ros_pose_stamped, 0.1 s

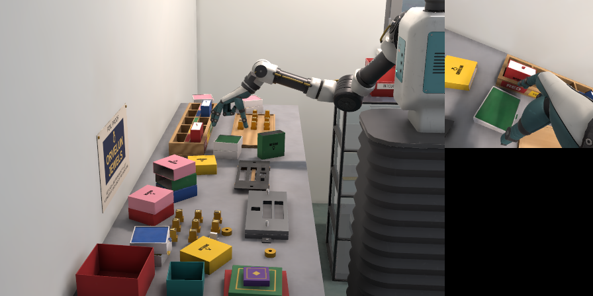R 555 -438 108, 3 25 -97, 99 -15 0, 96, tips 15 -12 123, 23 102 125, 7 107 126, -10 40 66, -22 39 60. Base. Camera 405 1566 738, 8 -94 -34, -100 -9 0
pose: {position: {x: 0.5548, y: -0.4381, z: 0.1083}, orientation: {x: -0.752, y: -0.648, z: -0.094, w: 0.083}}
gripper: {position: 0.0960}
thumb: {thumb_x: 0.0147, thumb_y: -0.0121, thumb_z: 0.1230}
index: {index_x: 0.0232, index_y: 0.1024, index_z: 0.1254}
middle: {middle_x: 0.0066, middle_y: 0.1065, middle_z: 0.1256}
ring: {ring_x: -0.0100, ring_y: 0.0404, ring_z: 0.0662}
little: {little_x: -0.0216, little_y: 0.0394, little_z: 0.0597}
base: {forward: 0.0000, left: 0.0000, turn_left: 0.000}

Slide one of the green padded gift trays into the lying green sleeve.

pose: {position: {x: 0.5551, y: -0.4383, z: 0.1081}, orientation: {x: -0.752, y: -0.648, z: -0.095, w: 0.079}}
gripper: {position: 0.0957}
thumb: {thumb_x: 0.0147, thumb_y: -0.0121, thumb_z: 0.1233}
index: {index_x: 0.0234, index_y: 0.1054, index_z: 0.1242}
middle: {middle_x: 0.0065, middle_y: 0.1069, middle_z: 0.1255}
ring: {ring_x: -0.0100, ring_y: 0.0404, ring_z: 0.0663}
little: {little_x: -0.0215, little_y: 0.0396, little_z: 0.0588}
